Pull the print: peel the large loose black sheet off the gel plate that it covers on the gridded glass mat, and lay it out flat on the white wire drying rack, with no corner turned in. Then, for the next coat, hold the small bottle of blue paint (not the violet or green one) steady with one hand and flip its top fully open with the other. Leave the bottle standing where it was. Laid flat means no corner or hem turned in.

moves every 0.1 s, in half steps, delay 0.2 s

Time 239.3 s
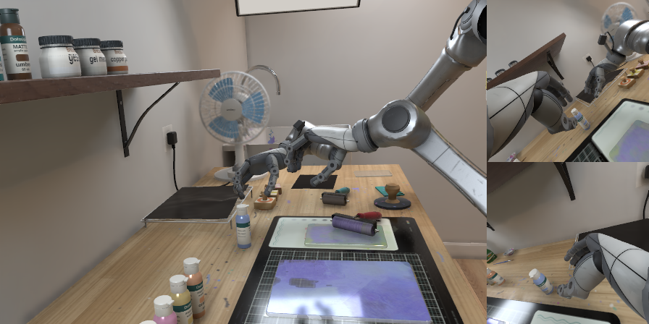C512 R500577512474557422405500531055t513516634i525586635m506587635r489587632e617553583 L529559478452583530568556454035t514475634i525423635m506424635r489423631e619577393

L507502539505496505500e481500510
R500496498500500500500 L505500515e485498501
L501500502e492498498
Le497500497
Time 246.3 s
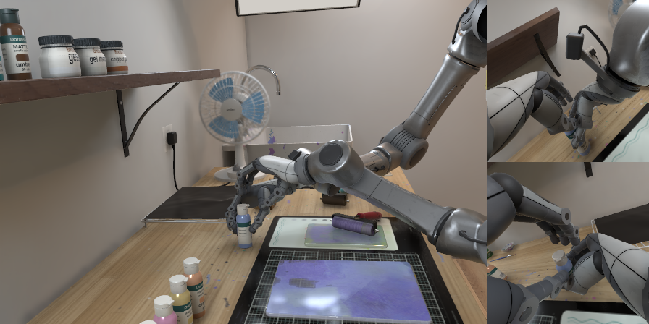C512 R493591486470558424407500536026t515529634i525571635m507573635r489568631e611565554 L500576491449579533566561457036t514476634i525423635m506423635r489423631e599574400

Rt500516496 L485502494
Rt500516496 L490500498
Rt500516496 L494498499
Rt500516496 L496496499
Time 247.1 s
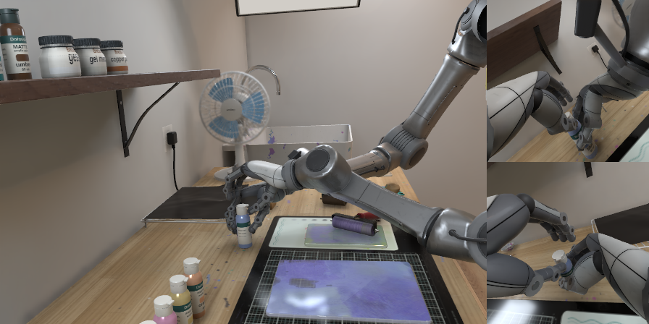C512 R493591486470558424407500536026t515529634i525571635m507573635r489568631e611565554 L494576489449579533566561457037t514476634i525423635m506423635r489423631e595572400

Rt499515496 L496482499
Rt499515496 L492478498
Rt499515496 L489478495
Rt499517495i499490497m500493498 L484480496t501496499
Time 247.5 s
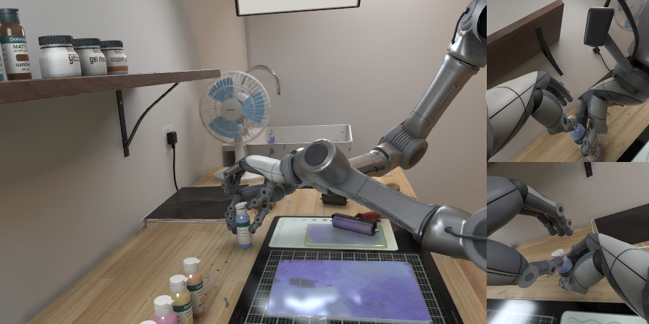C512 R493591486470558424407500536026t515530634i525571635m507573635r489568631e611565554 L492573489449579533566561457038t514477635i525423635m506423635r489423631e592571399

Rt499515496i499492498m500494498 L482482496t500498500
Rt499515496r500498500 L481484495t500501500
Rt499515496 L479490495t500501500
Rt499515496 L479496495
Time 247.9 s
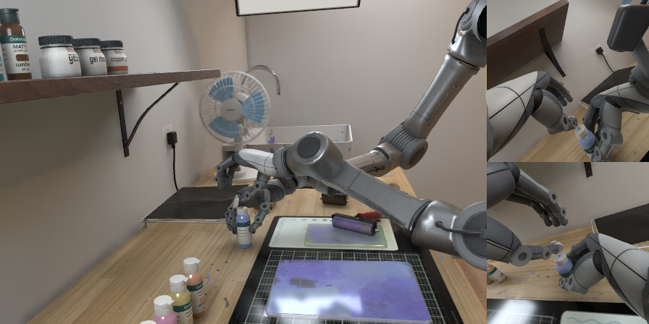C512 R493591486470558424407500536026t515529634i525571635m507573635r489568631e611565554 L489569488449579533566561457035t514474634i525423635m506423635r489423631e589569398

Rt498515496r500497499 L481500495
Rt498515496 L482504496
Rt498515496 L488506497
Rt498515496 L492508498
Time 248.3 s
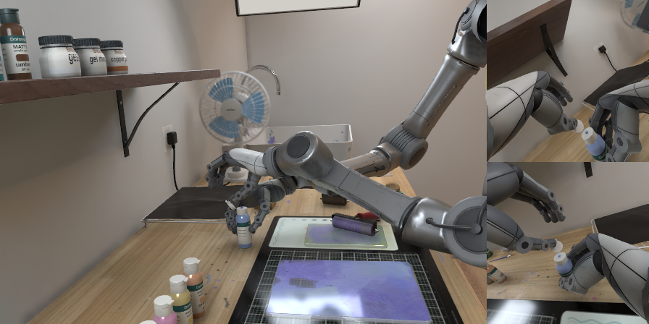C512 R493591486470558424407500536026t515529634i525571635m507573635r488568632e611565554 L484569487449579533566561457036t514475634i525423635m506423635r489423631e585568398

Rt498515496
Rt498515496
Rt498517495i499490497m499493498 L506490501
Rt498515496i499492498 L510480500
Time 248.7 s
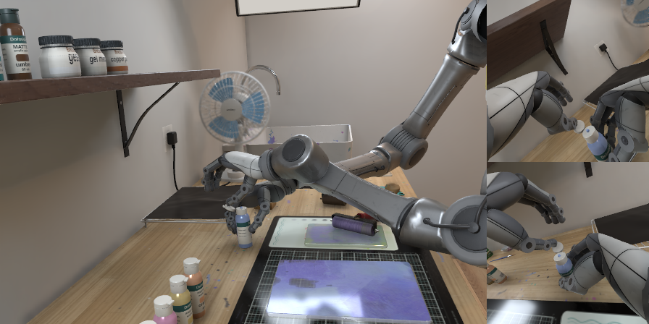C512 R493591486470558424407500536026t515530634i525571635m507573635r488568632e611565554 L482571487448579533566561457035t514475634i525423635m506423635r489423631e584567399

Rt498516496m500494498 L526468494
Rt498516496 L543460482e508496467
Rt498516496r501498500 L566462464e524500450
Rt498516496 L582470452e543506442
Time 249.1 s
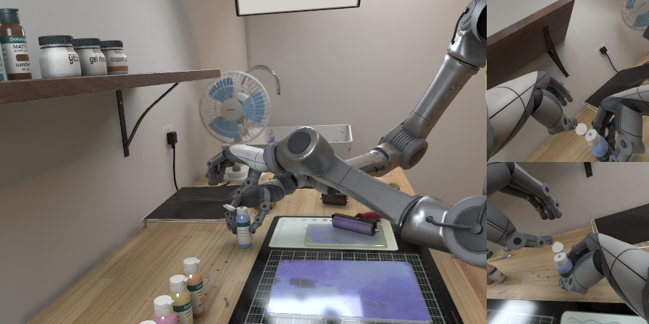C512 R493591486470558424407500536026t515529634i524571635m506573635r488568632e611565554 L487565485448579533566561457035t514475634i525423635m506423635r489423631e585567395

Rt497516496 L584474448e551506440
Rt497516496 L580476451e548502446
Rt497516496 L560482465e537500457
Rt497516496r500498499 L538488478
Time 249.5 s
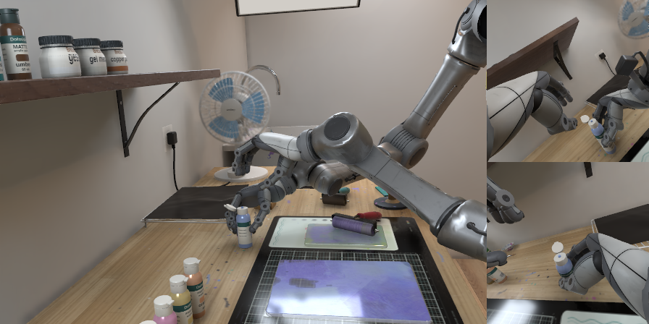C512 R493591486470558424407500536026t515529634i524571635m507573635r489568632e611565554 L503559476448579533566562457035t514475634i525423635m506423635r489423631e593568385

Rt497516496i500493498 L519494490
Rt497516496
Rt497516496
Rt497516495
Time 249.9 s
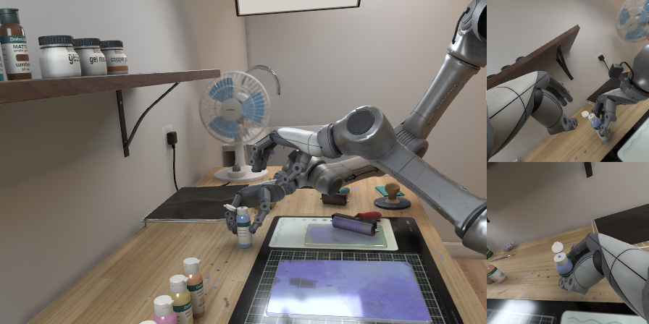C512 R493591486470558424407500536026t515529634i525570635m507573635r489568632e611565554 L509557471448579533566561457035t514475634i525423635m506423635r489423631e599568379

Rt498512497i499495499m500496499
Rt499504499i500498499m500498499r500499500
Rt500499500i500501500m500501500r500501500
hold
Ri500501500m500501500r500501500
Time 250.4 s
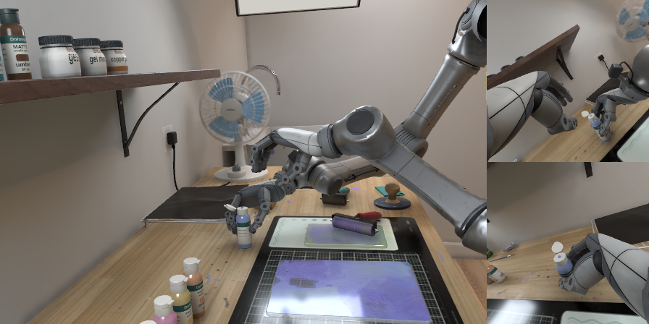C512 R493591486470558424407500536027t515528634i525571635m507573636r489568632e611565554 L509557471448579533566561457035t514475634i525423635m506423635r489423631e599568378

Rt500499500i500501500m500501500r500502500
Rt500497500i500503500m500503500r500504500
Rt499493500i500507500m500506500r500509500
Rt499492500i500510500m500509500r500510500
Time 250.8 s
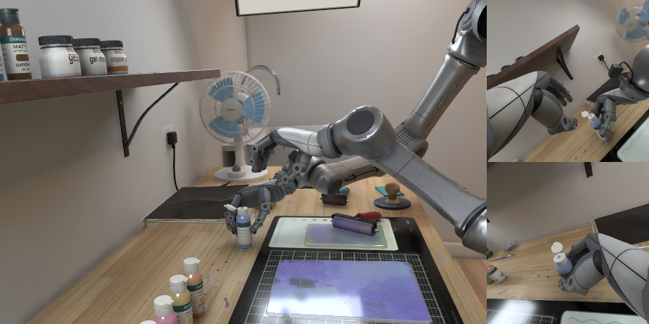C512 R493591486470558424407500536030t515527634i525572635m507575636r489570632e611565554 L509557471448579533566561457035t514475634i525423635m506423635r489423631e599568378

Rt499493500i500509500m500508500r500511500
Rm500504500
hold
hold
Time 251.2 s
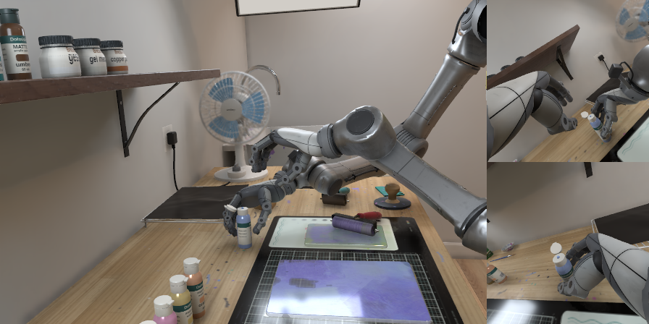C512 R493591486470558424407500536048t513519634i525582635m507584636r489581632e611565554 L509557471448579533566561457035t514475634i525423635m506423635r489423631e599568378

hold
hold
R504492507
R507484514
R511472523
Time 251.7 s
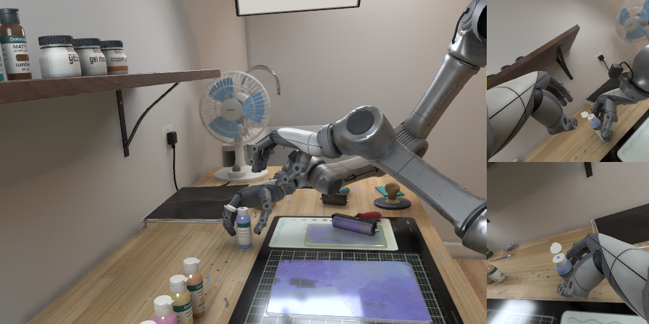C512 R493591486470558424407500536051t513517634i525584635m507585636r489585632e611564554 L509557471448579533566561457035t514475634i525423635m506423635r489423631e599568378

R515462532
R515452539
R517444541
R518434543
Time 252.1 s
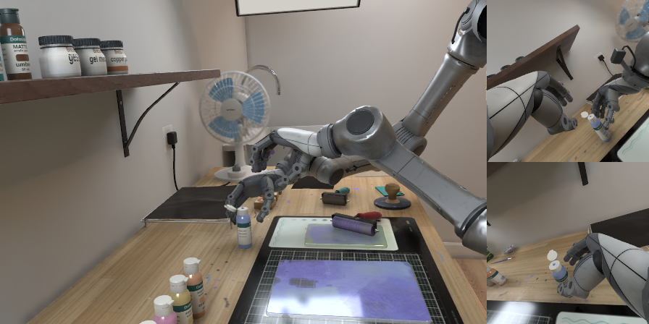C512 R495585492470558424407500536051t513517634i525584635m507585636r489585632e612563560 L509557471448579533566561457035t514475634i525423635m506423635r489423631e599568378

R520426546e498464567
R519420548
R518422545
R515440532
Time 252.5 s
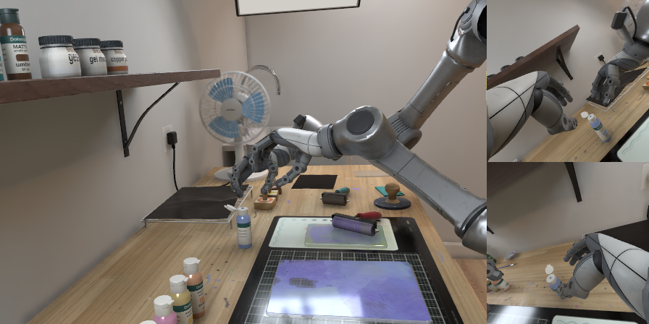C512 R499570501470558424407500537051t513517634i525584635m507585636r489585632e614558572 L509557471448579533566561457035t514475634i525423635m506423635r489423631e599568378

R510460519 L502498499
R506480510
hold
hold
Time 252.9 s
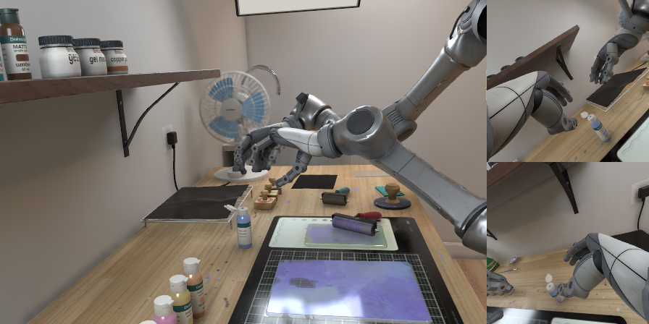C512 R501559508470557424407500536051t513517634i525584635m507585636r489585632e614552582 L510557471448579533566561457035t514475634i525423635m506423635r489423631e599568378

hold
hold
hold
hold
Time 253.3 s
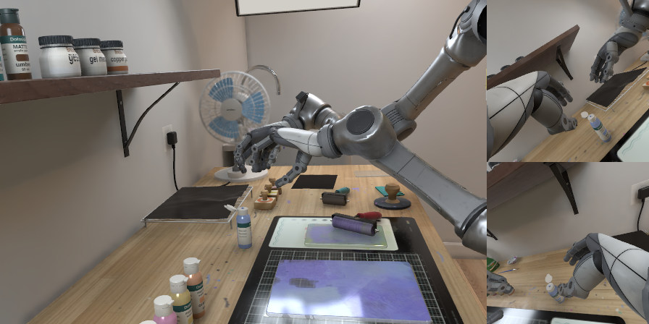C512 R501559508470558424407500536051t513517634i525584635m507585636r489585632e614551583 L509557471448579533566561457035t514475634i525423635m506423635r489423631e599568378

hold
hold
hold
hold
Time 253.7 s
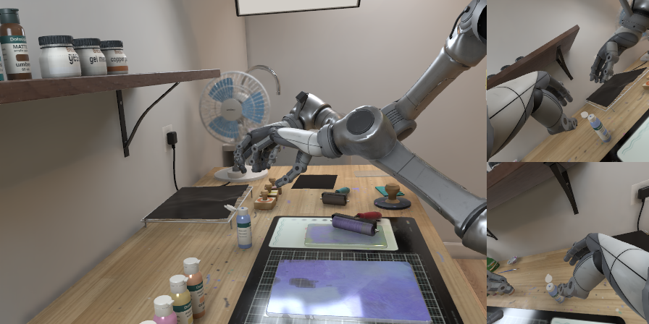C512 R501559508470558424407500536051t513517634i525584635m507585636r489585632e614551583 L509557471448579533566561457035t514475634i525423635m506423635r489423631e599568378

done
